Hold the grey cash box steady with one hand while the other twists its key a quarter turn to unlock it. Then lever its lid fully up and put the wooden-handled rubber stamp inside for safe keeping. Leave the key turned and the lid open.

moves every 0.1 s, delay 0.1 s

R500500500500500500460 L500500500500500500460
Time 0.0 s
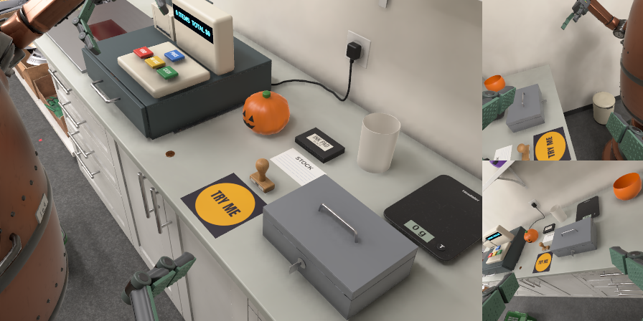C540 R502602313534549580576535446138e429636235 L448597458542541419412541475138e357629501

R500503504500501499460 L503502498500499500460
R501507510500503497460 L509506495501499501460
R502515520500506494460 L518512490502497502460
R503523529500510492460 L527518486503496503460
R503531538500512490460 L538524480504494503460
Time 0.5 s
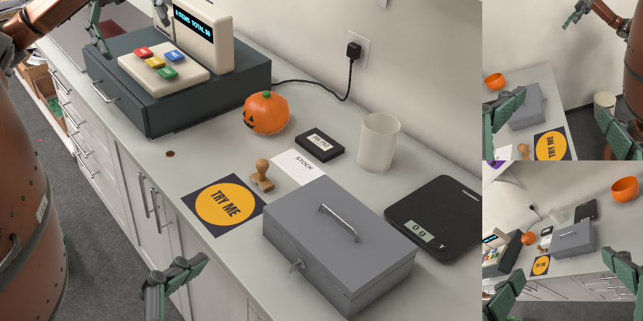C540 R502605316539548579575532443115e427638236 L452599456543542420412540474109e358629501

R503537544500513488460 L546529476504492504460e517493510
R504542547500513486460e476545527 L552533473505491505460e521489513
R504546548501512486460 L555536471505490505460e526485515
R503548547501511486460 L557537470506490505460
R503549546501509486462 L557537470506490505468
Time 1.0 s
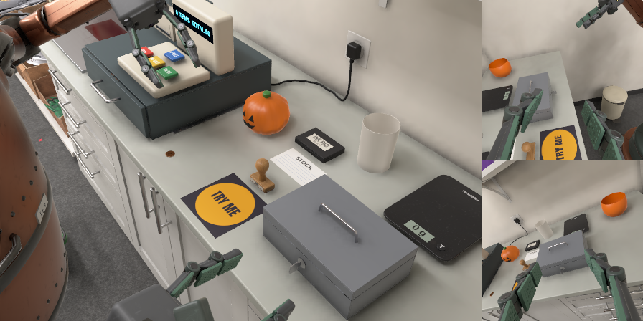C540 R504621334560539570569520430070e419653244 L471612447547550427412536468063e366626506

R503551544501508487500 L557537470506490505500
R503553543502507487500 L557537470506489505500
R503555541502507488500 L557537470506489505500
R503556540502506488500 L557537470506489504500
R503557539502505488500 L557537470506490504500
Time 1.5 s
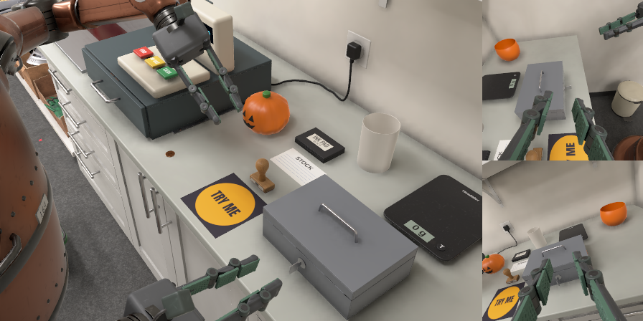C540 R505641351573526563563510423036e404671259 L494627435552559438415532459036e384616513

R503559538502504488500 L557537470505490505500
R503557535502504489500 L554535472505491505500
R502553532502503491500 L550532476505491504500e569467493
R502549529502502492500 L546528479505491503500e563497487
R502549528502501492500e493505514 L544527480505491503500e559522482
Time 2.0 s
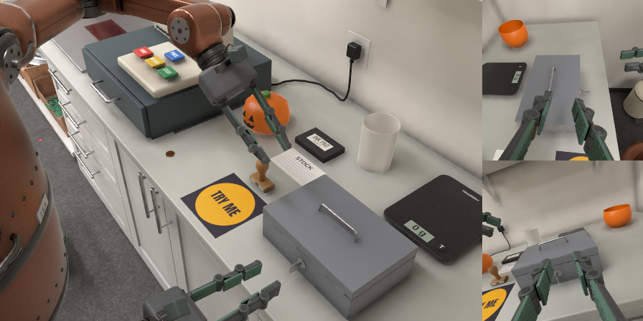C540 R507663366579512560560504420036e390679272 L516641424554567449418529451036e412599515

R502550527503501492500e499504513 L543527479504492504500
R502545524503501493500 L538523480504493503500
R502539519502501494500 L531519483503495503500
R501528514501501495500 L521512487502496502500
R500519509 L513508491
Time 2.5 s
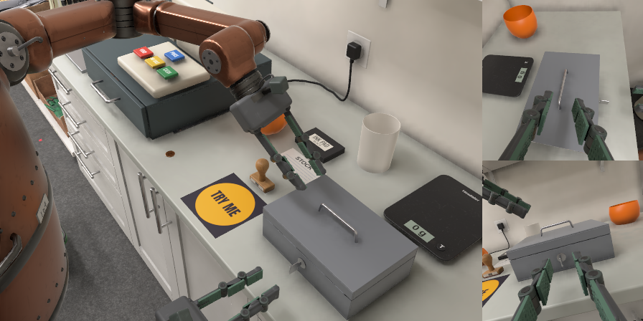C540 R508680376581502559559501419036e390680277 L531650417555572457421528445036e433609508

R500510506 L507504496
hold
hold
L500500500501500500500
hold
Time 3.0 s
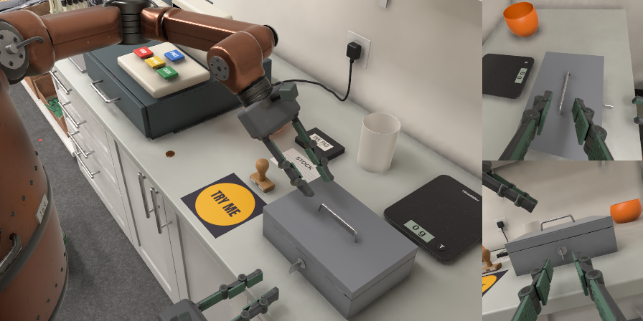C540 R508684377581500558558500419036e392680277 L534652415555572459422528444036e437612505

R500500500501500500500
hold
hold
hold
R507501505500500500488 L504506495500500500492
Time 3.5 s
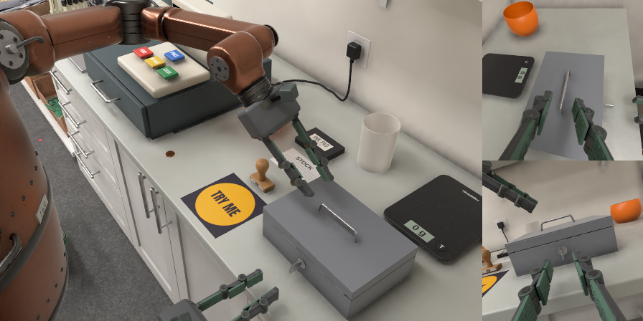C540 R508684378581500558558500419036e392680277 L534652415555573459422528444036e437612505

R514502510500500500484 L510513490
R522503517 L516521484
R527504519 L520525481
R528503520 L519526481
R526501519 L517523483
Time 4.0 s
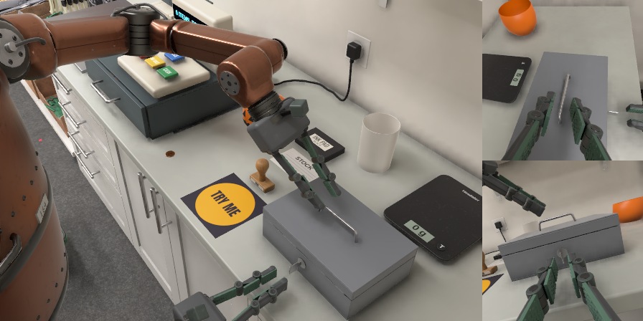C540 R514685383581500559559500419020e398680281 L539658411555573459422528444028e442617501

R523500516 L515520487
R518500513 L512516490
R512500508 L508511493
hold
R502500501
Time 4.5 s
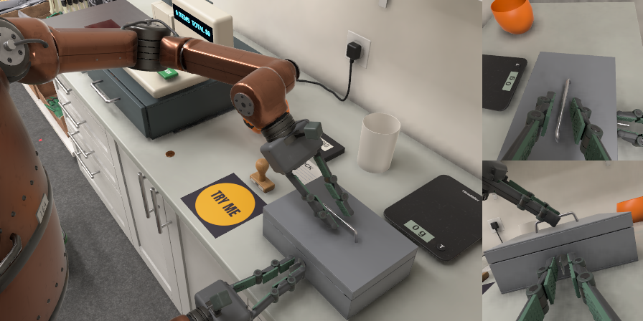C540 R522686388581500559559500419020e408678287 L544666406555573459422528444028e447624496

R500499500500500500480 L500500499500500499472
L500500500
R500500500
hold
hold
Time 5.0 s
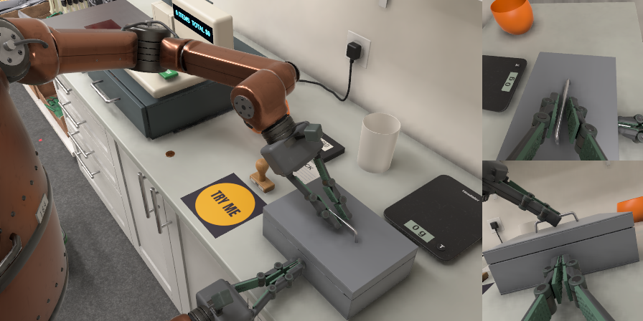C540 R522685389581500559559500419002e408678287 L544666406556572459422528444012e447624495

hold
hold
hold
hold
hold
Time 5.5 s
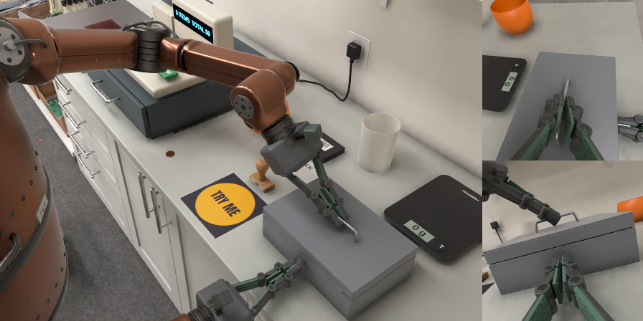C540 R523685389581500559559500419002e408678287 L544666406556572459422528444005e447624495

R500500499502501502500
R500500499515501511500
R500500499530500521500
R500500499545500532500
R500500499554500538500
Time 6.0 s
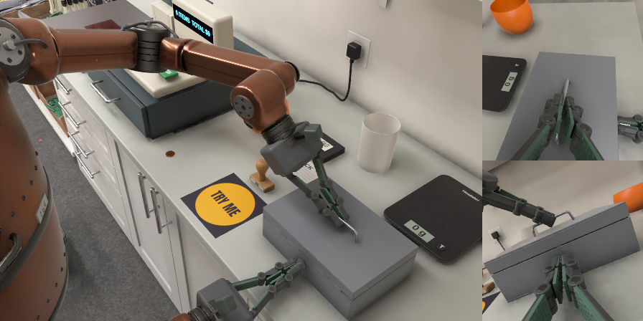C540 R523685389581500558557522421002e408678287 L544666406556572459422528444005e447624495

R500500499558500541500
R500500500559500541500
R500500500558500540500e513493490
R500500500554500538500
R500500499544500530500
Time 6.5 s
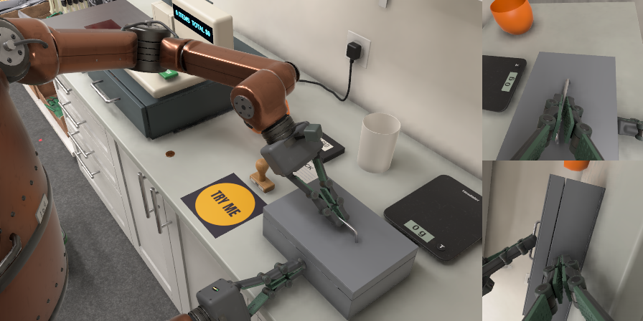C540 R523686389581500558523592468002e413676284 L544666406556572459422528444005e447624495

R500500499532500522500
R500500499519500513500
hold
hold
hold
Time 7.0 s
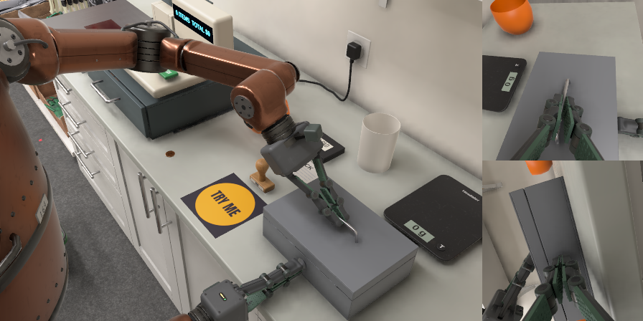C540 R523686389581500558500600501002e416674282 L544666406556572459422528444005e447624495

hold
R500500499502500502510
hold
hold
hold
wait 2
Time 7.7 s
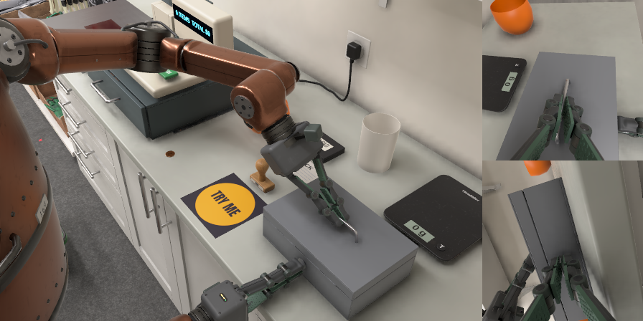C540 R523686388581500558498600502011e416674282 L544666406556572459422528444005e447624495

R499499501
R499499501500500500500
R498499500 L500498500
R492498494499500499500 L501496501498500502500
R485496487498500499484 L503493502497500503500
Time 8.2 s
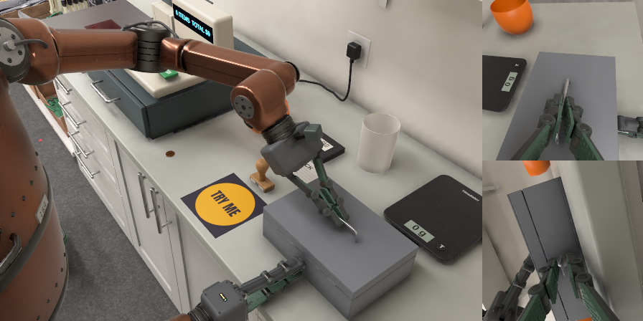C540 R522686389581500558498600503016e416674282 L544666406556572459422528444005e447624495

R481489479498500498500 L506488504495499506500
R483480475498500498500 L508484506494499509500
R495468479 L511481507493499510500
R509458486 L512481508492500511500
R522456495e464520571 L513482509491500511500
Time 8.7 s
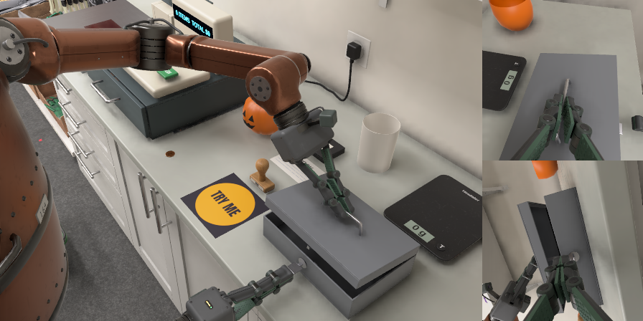C540 R518679381581500558499600500000e406677278 L547662408548575454420515442005e449623495

R534463504e486512575 L514483510490500512500
R543474512e517499557 L514484510491499511500
R549485520e540489536 L513487508492499509500
R549489526e551484523 L510490506495499507500
R547489527e554480515 L506493504496500504500
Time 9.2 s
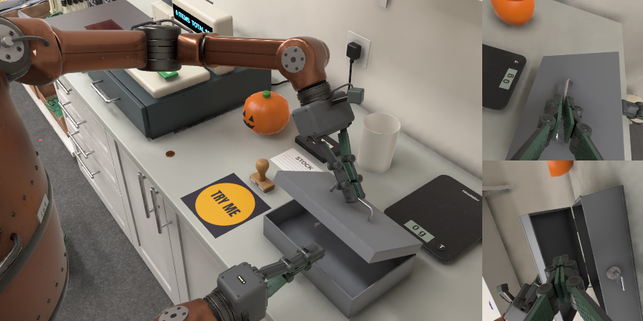C540 R533667385581500559500600500000e403681301 L552657412535576445419495442005e454622491

R540488525e546481516 L503495502
R530485518e529486522 L501496500
R518486512 L500497500499500500516
hold
hold
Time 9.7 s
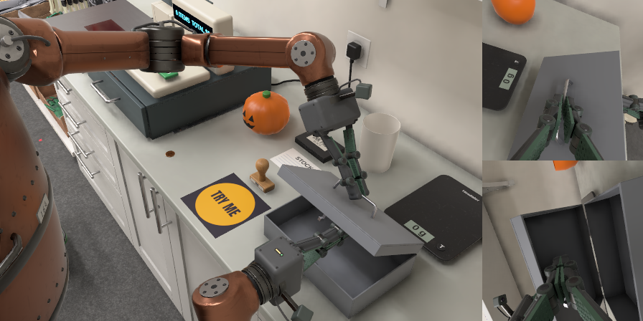C540 R546661393581500558500600500000e419674308 L554655413533575443419491442008e456622490

hold
hold
hold
R500499500 L498497502501500500508
L495490506
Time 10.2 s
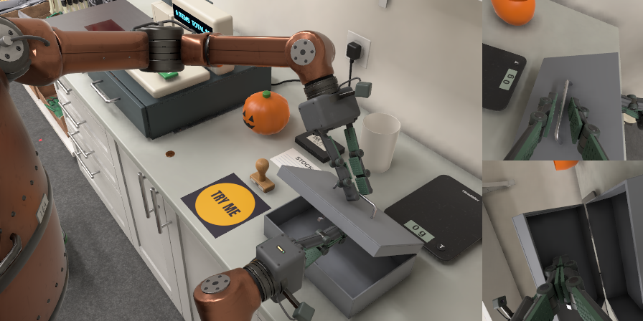C540 R546661393581500558500600500000e419674310 L553655413533575443419491442022e456622490

L491482514500499500527
L485474522500499500500
L478471529500495500500
L471472533501489500500
L465476535502483500500
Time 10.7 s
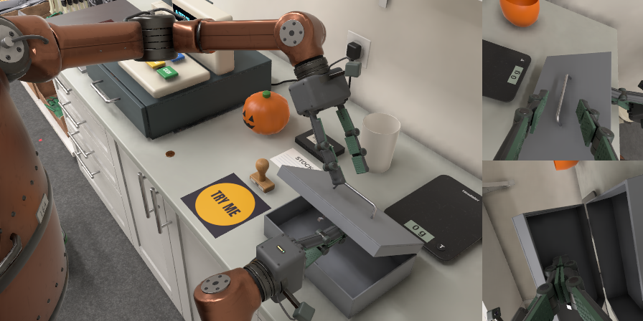C540 R546661393581500558500600500000e419674310 L548647420535575444421492439050e452618495

L460480536502479501500
L457483536502477501500
L456489536502476501500
R501497501 L456495534502477501516e445450526
R503493503 L456503532503477501500e449451521
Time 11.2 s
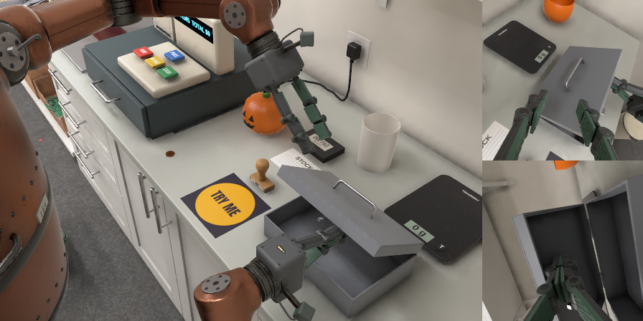C540 R546661393581500558500600500000e419674310 L533640435550577459443494418050e431603510

R508488506 L457510528503477501500e454457513
R513483509 L458517526503477501500e458469510
R518479512e518489517 L459523524502477501500e464487507
R524477516e526483515 L459528523502476501500e467503506
R529477519e532478513 L460532523502476501500
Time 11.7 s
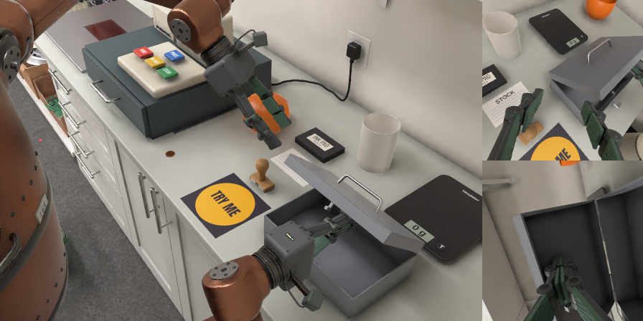C540 R551656397581500558500600500000e422672315 L516646446559578479471496404066e412588516

R532480522e537473512 L460534522503477501500
R533483523e542469505 L464532521502478501500
R532488525e551462491 L468527518502481501500
R531493525e562450477 L475522514502485501500
R530499521e566439473 L482515510502489501500
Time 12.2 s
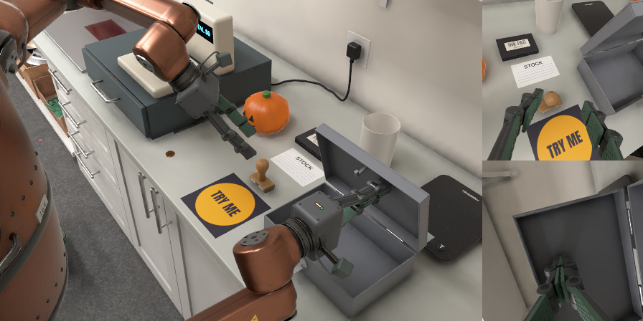C540 R563648407581499559500600501000e437661317 L501658454562579499501499400066e401595517

R530503514 L489510506501493501500
R528505508 L494505503
R523504507
R517503507 L498501500
R512503505
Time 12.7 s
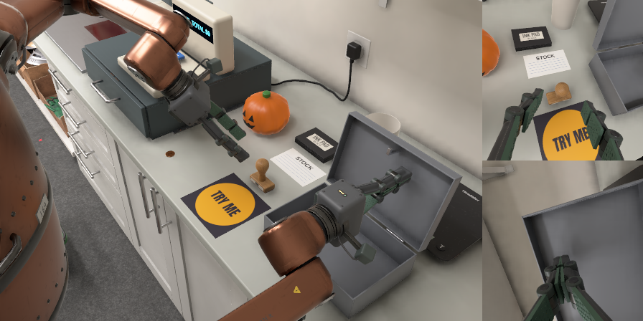C540 R573649413581499558501600501000e459639312 L497661456561579505509500400066e399598517

hold
R503501501
hold
hold
hold
R494499496497498500540 L506507500500500500494
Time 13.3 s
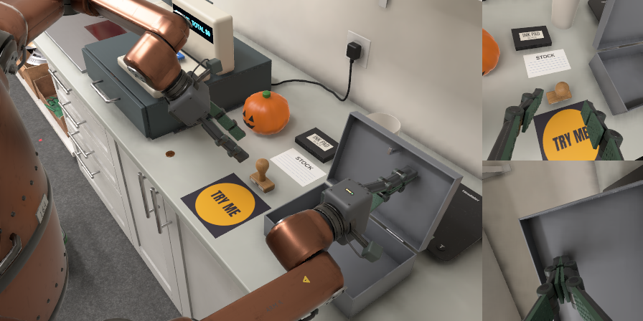C540 R575650414581500558500600500000e462632314 L497662456561579505509500400066e399598517

R488498492494497500540 L511514501
R482497488491496499540 L515519502
R478496488490495499540 L517520502
R477494487490494498540 L516520501
R473492481488493497540 L517522502500500500496
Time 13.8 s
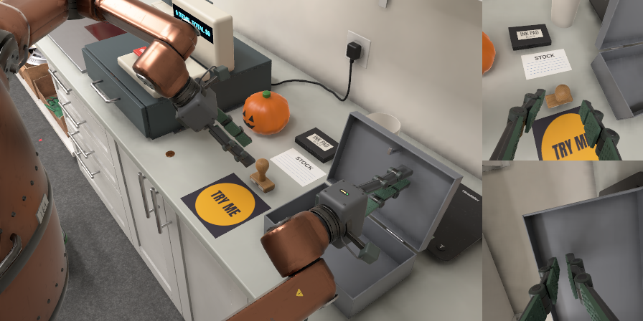C540 R571650412579505561500600492019e457641310 L501667457561579505509500400060e402601516

R468492470484492496540 L518524502
R464493459480491496540 L519524501
R461494454478490497534 L517522500
R462494455477489497500 L512516500500500500460
R464495458477488497500 L507510500500500500460
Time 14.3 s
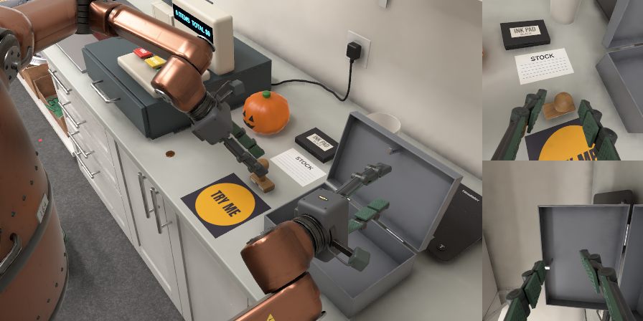C540 R558647401572516568507595471064e443658305 L509676457561579505509500400056e407609514

R467495459476487497500 L503499500500500500460e503498500
R468495457476487497500 L501488499500500500460e503489502
R469494455476487497500 L500474499500500499463
R469495453477487498500 L500462498
R470495452477487498500 L501455497
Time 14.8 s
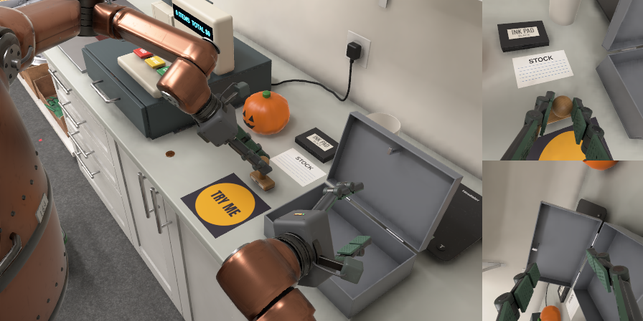C540 R546645383563535570518581444080e444655283 L510675457561579505509500400030e408609514

R470495452477487498500 L503454495
R470495453477488498500 L504459493
R471495454478488498500 L504467493
R473496458480489498500 L503478495
R478496464483490499500 L501488497
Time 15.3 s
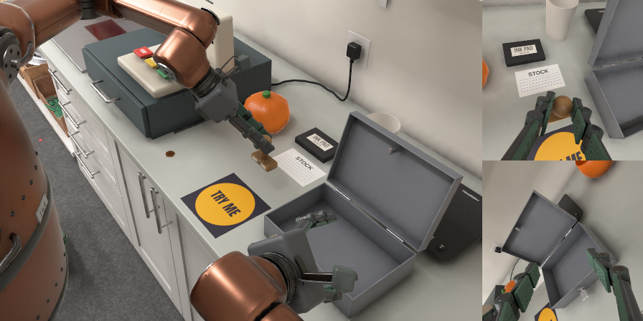C540 R534643364554553565531559426080e445645263 L511659456561579505509500400029e411600515

R483497473486493499500
R489498482490495500500
R493499490
R496499495 L500499500
hold
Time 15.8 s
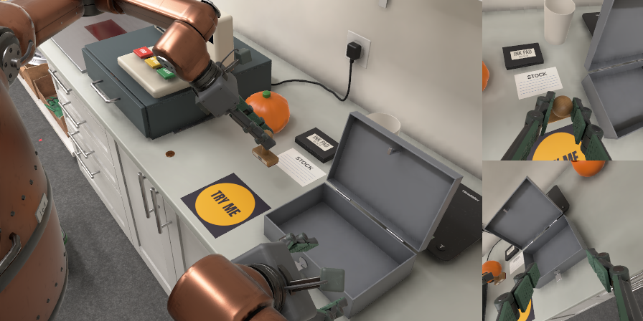C540 R528642353549564559540544420080e445637254 L512656455561579505509500400029e412598515

hold
hold
hold
L504499493500501500500
L509499485500502500500
L517499474500503500500
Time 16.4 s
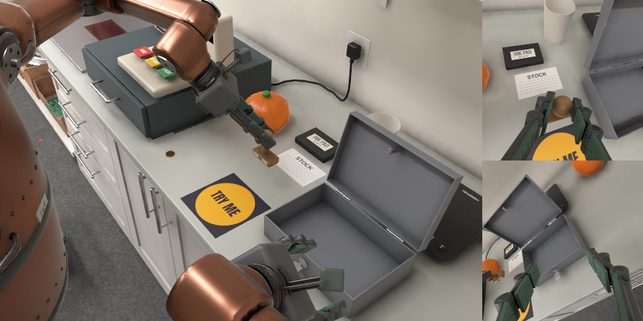C540 R528642353549564559540544419080e445637253 L512656455561579505509500400029e413598515

L523499465500505500500
L529498455500506500500
L533497448500507500500
L535496443500508500500
R500500499 L537496440500508500500
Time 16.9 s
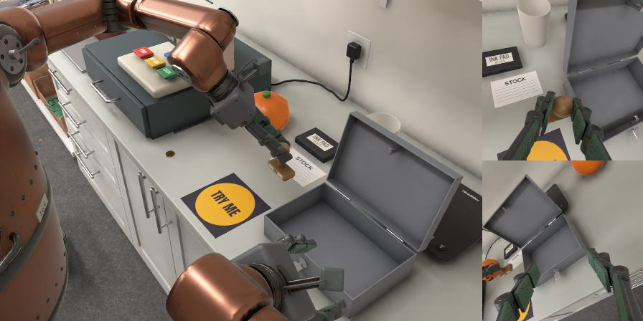C540 R528642353549564559540544419080e445637253 L521656441561579502503500400029e428608510

L537497440500508500500
L536499441500508500500
L532509446500508500500
L528520454500507499500
L519533468
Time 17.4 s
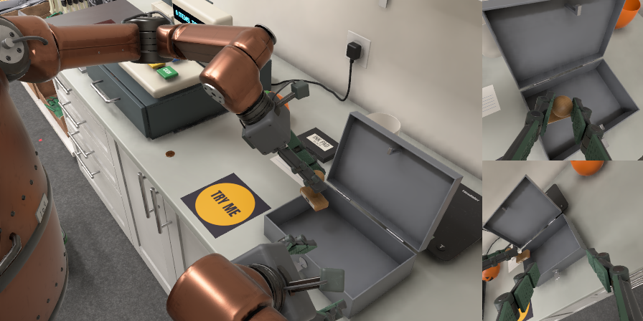C540 R528642353549564559540544419080e445636253 L536655419560580495492500400029e451621494

L510541482
L504541493
L500536499
L499528501
L499522500
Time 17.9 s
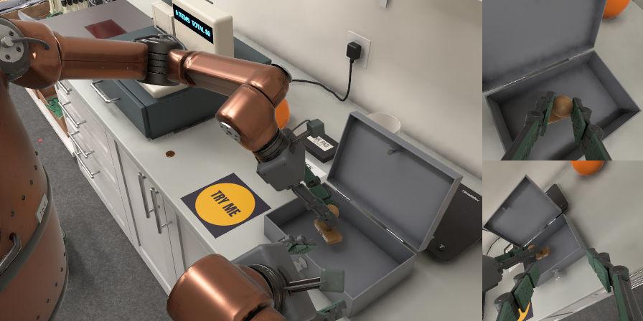C540 R528642353549564559540544419080e445637253 L542669410561579493488500401029e454629487

L499518500
L499515500
L499510500
hold
L500503500
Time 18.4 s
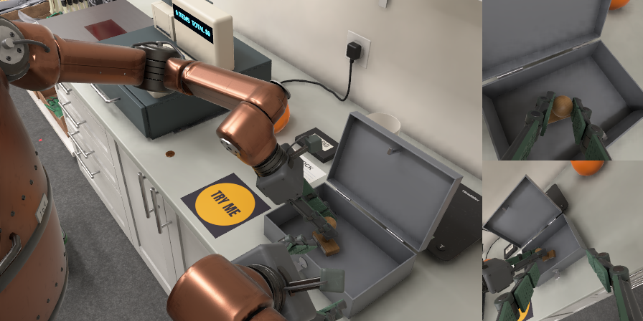C540 R528642353549564559540544419080e445637253 L541677410561579493488500401029e452632487

L500503500500500501500
hold
hold
L500503500500500501519
hold
hold
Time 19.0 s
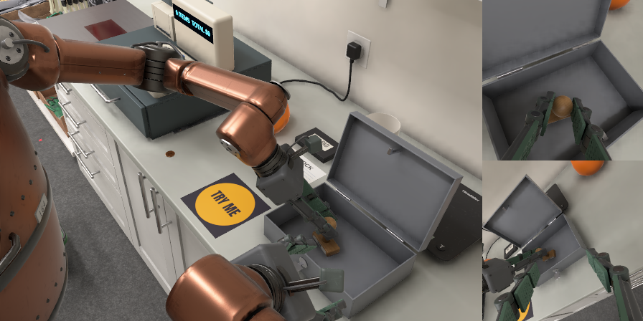C540 R528642353549564559540544419080e445637253 L541677410561579493488500401031e452633487

hold
L499499500
hold
L497496501500500500508
L493488501
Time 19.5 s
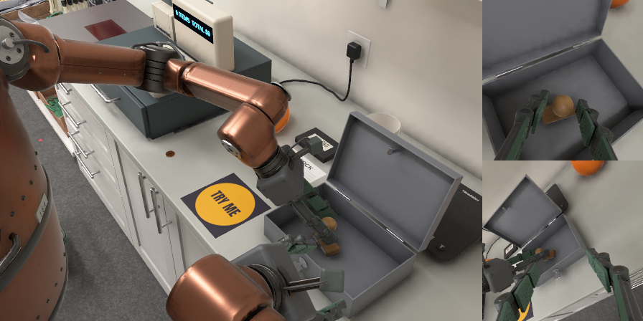C540 R528642353549564559540544419080e445637253 L541678410560580493488500401048e452633487

L486477502
L479467502
L473457503500500500524
L468450504
L465446505
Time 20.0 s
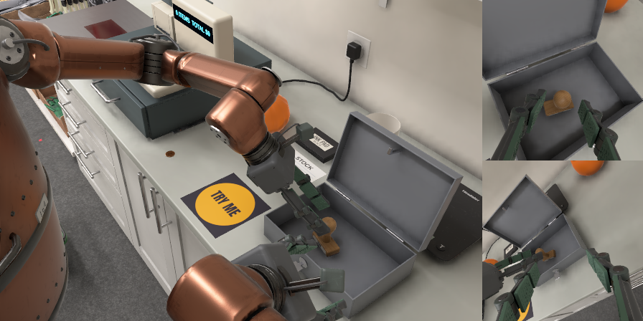C540 R528642353549564559540544419080e445637253 L536669411560579493488500401060e451629490

L463445505
L465448504
L469454504
L475464503
L481474502
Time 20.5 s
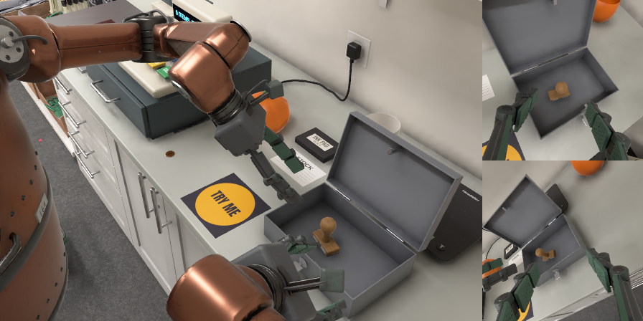C540 R528642353549564559540544419080e445637253 L522648413561579493488500401080e451618496

L488483501
hold
L497496501
hold
hold
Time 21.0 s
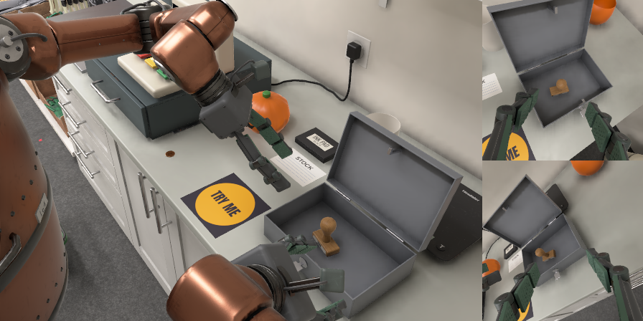C540 R528642353549564559540544419080e445637253 L517641413560579493488500401080e451614497

hold
hold
hold
hold
hold
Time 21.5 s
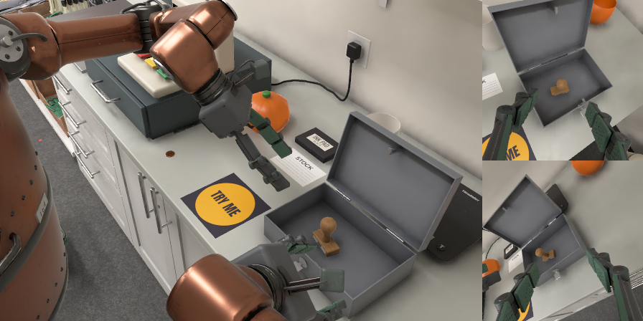C540 R528642353549564559540544419080e445637253 L517641413560580493488500401080e451614497

hold
hold
hold
hold
hold
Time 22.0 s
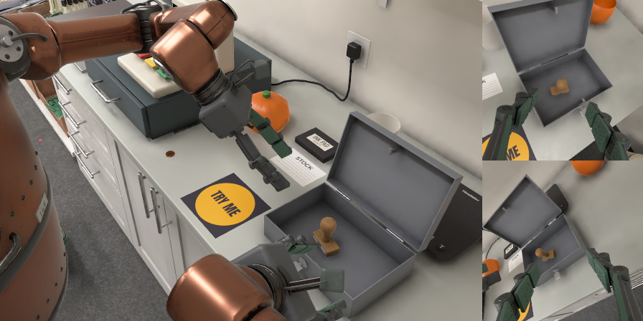C540 R528642353549564559540544419080e445637253 L517641413560580493488500401080e451614497

done
